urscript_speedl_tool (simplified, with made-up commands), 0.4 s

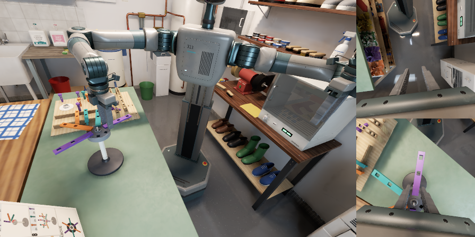R -271 489 562, 1 100 0, 78 -1 -62, 36. L 573 323 487, 1 100 1, 91 -1 40, 44. Base. Camera 1595, 6 60 79, 100 -10 0

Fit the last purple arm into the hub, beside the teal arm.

right: speedl(in_tool([0.002, 0.001, -0.037, 0.00, 0.00, 0.00]), a=5)
right: rq_move(183)
left: speedl(in_tool([0.000, 0.000, 0.000, 0.00, 0.00, 0.00]), a=5)
left: rq_move(168)
set_base([0.000, 0.000, 0.000])
